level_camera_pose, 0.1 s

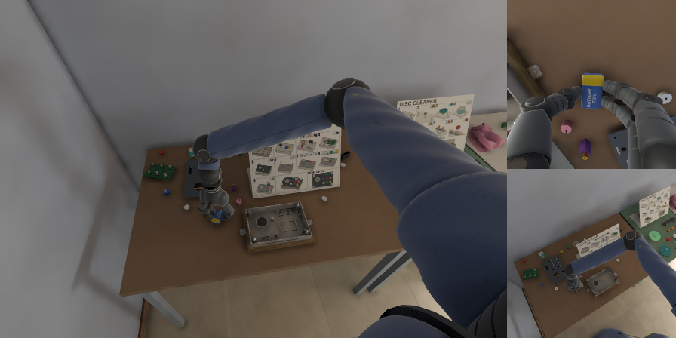R -149 881 544, 0 100 0, -96 0 29, 32, tips 0 -27 176, 15 28 178, -15 28 178. Base. Camera 923, 0 74 67, 100 0 0
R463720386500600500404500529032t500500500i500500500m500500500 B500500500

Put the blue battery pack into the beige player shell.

R463717386500600500404500529018t500518494i500486496m500486496
